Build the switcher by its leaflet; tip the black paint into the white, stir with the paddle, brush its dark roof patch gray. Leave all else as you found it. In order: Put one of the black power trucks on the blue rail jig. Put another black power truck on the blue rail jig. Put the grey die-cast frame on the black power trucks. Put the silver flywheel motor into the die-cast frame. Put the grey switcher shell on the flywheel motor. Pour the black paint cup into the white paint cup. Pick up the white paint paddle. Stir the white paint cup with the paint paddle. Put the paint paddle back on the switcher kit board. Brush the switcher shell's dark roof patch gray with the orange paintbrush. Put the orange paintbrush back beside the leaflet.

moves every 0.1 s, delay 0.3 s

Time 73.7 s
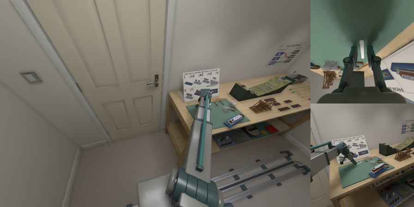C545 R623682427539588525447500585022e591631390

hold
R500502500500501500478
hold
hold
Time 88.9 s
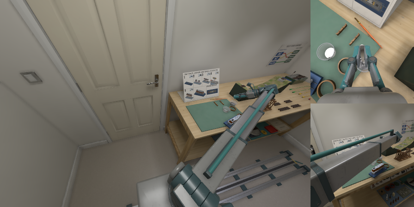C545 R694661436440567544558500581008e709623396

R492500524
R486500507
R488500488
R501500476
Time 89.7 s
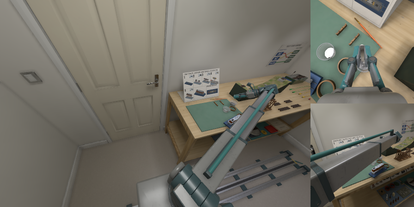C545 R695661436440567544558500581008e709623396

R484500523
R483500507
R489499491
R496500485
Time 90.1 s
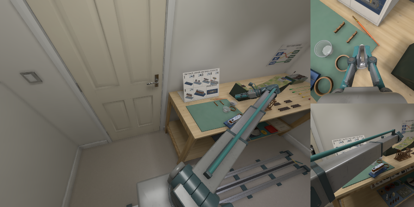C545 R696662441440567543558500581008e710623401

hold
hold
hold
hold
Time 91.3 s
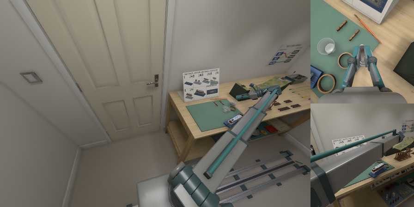C545 R698661437440567543558500581008e712624397

R490500490
R510500482
R524500484
R523500497
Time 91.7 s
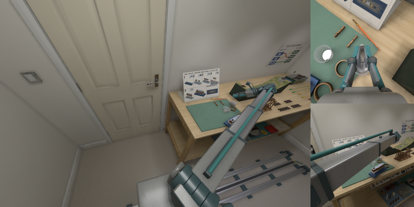C545 R692661440440567543558500581008e707623400

R511500510
R489500516
R474500513
R476500501
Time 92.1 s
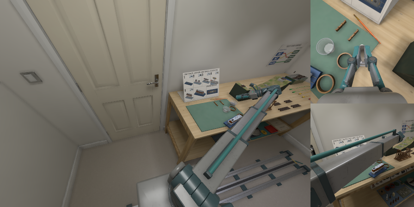C545 R699661437440567543558500581008e713624398

R489499489
R511500486
R525500490
R524500502
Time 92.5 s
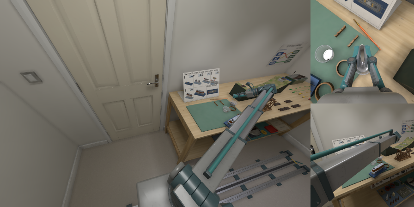C545 R692661439440567543558500581008e707623399

R512500512
R490500513
R475500507
R476500494
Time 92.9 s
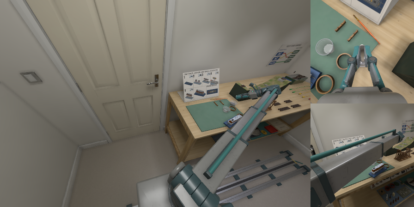C545 R699661438440567543558500581008e713623398

R488500486
R509500488
R524500496
R523500509
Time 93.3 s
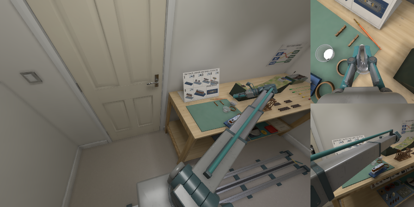C545 R692661438440567543558500581008e707623398

R512500516
R491500512
R478500501
R479500487
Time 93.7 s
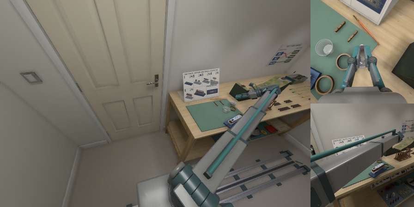C545 R698661439440567543558500581008e713623399

R490500481
R508500488
R520500501
R518500515
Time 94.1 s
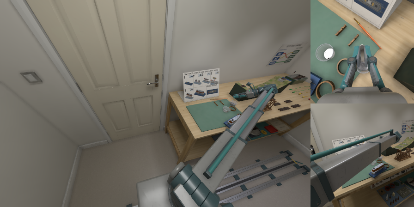C545 R693661437440567543558500581008e707623397

R508500522
R492500513
R482500499
R485500482
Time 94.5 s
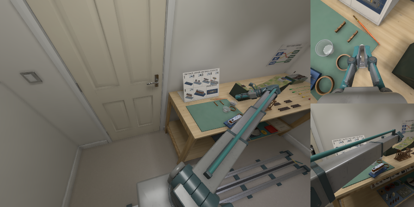C545 R698661440440567543558500581008e712623400

R495500476
R509500486
R517500502
R511500519
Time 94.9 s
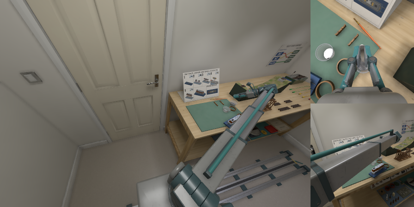C545 R693661437440567543558500581008e708623397

R501500526
R489500515
R485500498
R492500480
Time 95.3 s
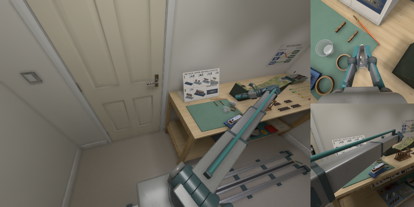C545 R697661440440567543558500581008e711623400

R503500473
R513500484
R515500502
R505500520
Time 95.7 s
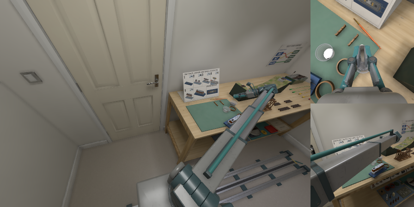C545 R694661437440567543558500581008e708623397

R493500527
R485500516
R485499499
R497500481
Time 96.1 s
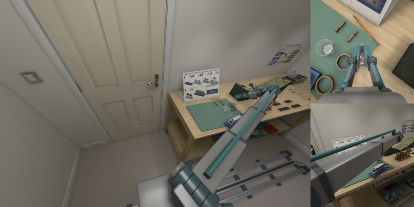C545 R696662440440567543558500581008e711623400

R510500474
R518500484
R516500501
R501500518
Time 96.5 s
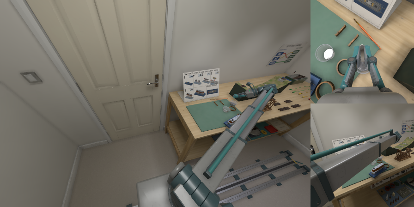C545 R694661437440567543558500581008e709623397

R487500525
R484500520
R489500511
hold
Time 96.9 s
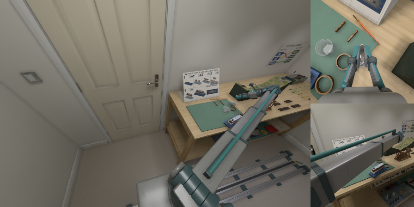C545 R696661440440567543558500581008e711623400

R499500501
hold
hold
hold
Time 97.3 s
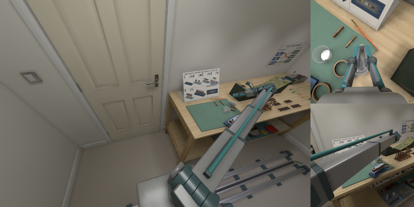C545 R694661442440567543558500581008e708623402

hold
R496500494
R494500487
R504500479
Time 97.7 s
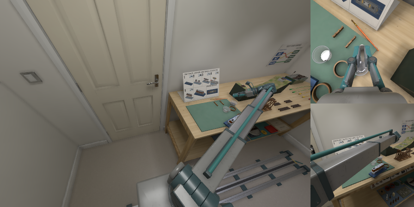C545 R694661443440567543558500581008e708623402

R516500477
R523500488
R518500502
R499500515
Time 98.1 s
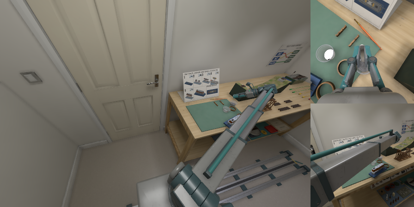C545 R694661437440567543558500581008e709623397

R482500519
R475500510
R481500497
R501500486
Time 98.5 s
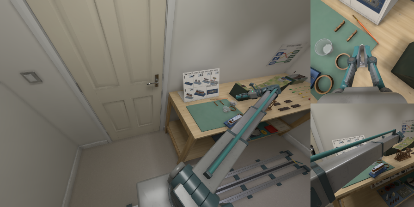C545 R696661439440567543558500581008e711623399

R519500484
R526500493
R521500505
R500500513
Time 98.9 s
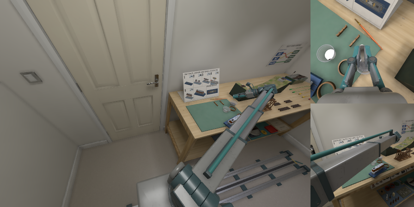C545 R694661437440567543558500581008e709623397

R481500514
R473500504
R479500492
R500500486
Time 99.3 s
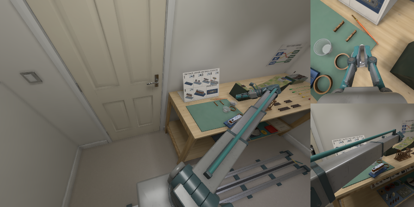C545 R697661440440567543558500581008e711623400

R519500488
R526500500
R521500511
R500500515
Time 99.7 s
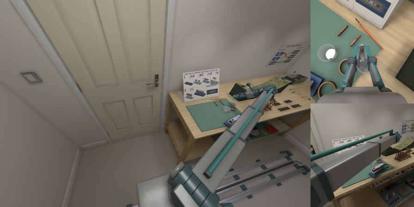C545 R694661437440567543558500581008e708623397

R482500510
R475500496
R481499485
R500500485
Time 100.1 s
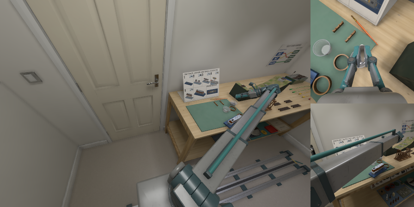C545 R697662440440567543558500581008e711623400

R516500492
R522500507
R517500517
R500500517
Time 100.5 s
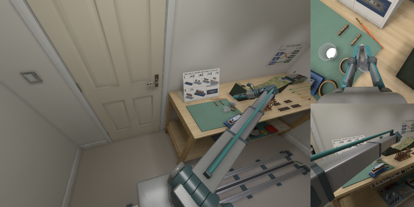C545 R694661436440567543558500581008e709623396

R485500507
R480500491
R486500479
R501500482
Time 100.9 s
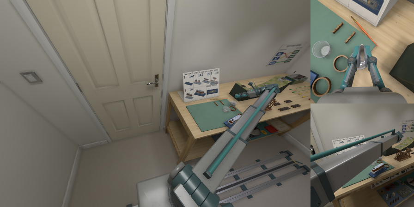C545 R696661441440567543558500581008e711623401

R515500493
R517500511
R511500523
R497500520
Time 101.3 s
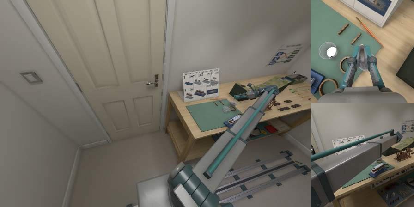C545 R695661436440567544558500581008e709623396

R486500508
R486500488
R492500475
R505500479
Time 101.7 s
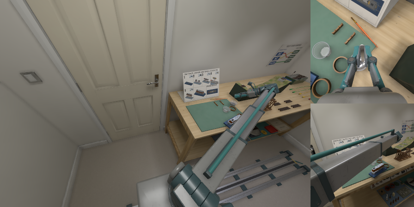C545 R696661441440567543558500581008e710623401

R514500492
R512500512
R504500525
R492500522
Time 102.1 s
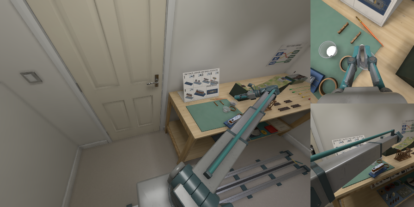C545 R695661435440567544558500581008e710623395

R485500509
R490500488
R500500475
R512500478
